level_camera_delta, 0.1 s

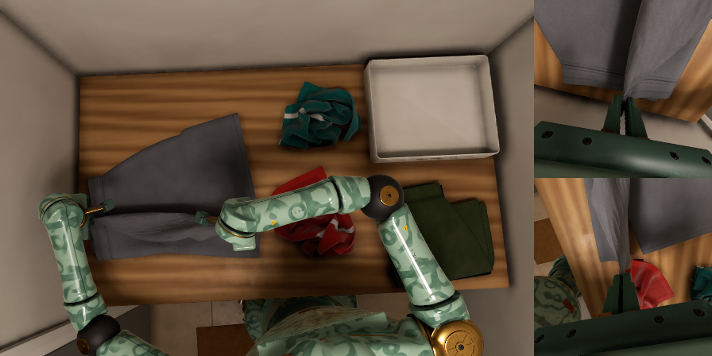R -53 1020 28, 1 100 -1, -9 1 100, 3. L -475 1131 46, -11 99 -2, 10 -1 -99, 9. Base. Camera 2025, 0 99 14, 100 0 0

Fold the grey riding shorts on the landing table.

R493509537500497501502 L498506512499498501496 B500500500
